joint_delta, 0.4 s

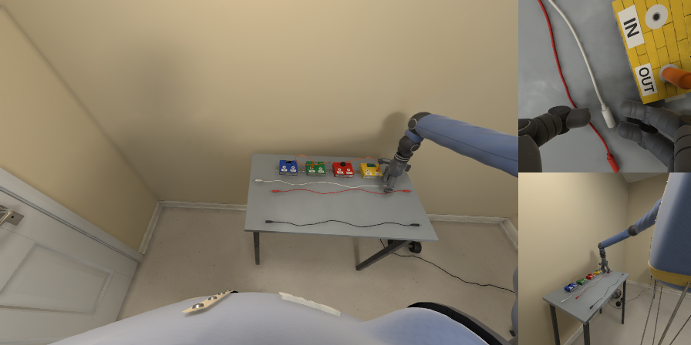R joints 68 50 -93 61 -76 -4 125, 755 -620 14, -17 -5 -98, 90 -41 -14, 34, tips 0 -29 159, 15 28 160, -15 28 160. Torso joints 873. Base. Camera 133 -5 901, 60 4 -80, 6 -100 -1

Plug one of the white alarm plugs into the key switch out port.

R495497500494506499497497t500501500i500498500m500498500 B500500500
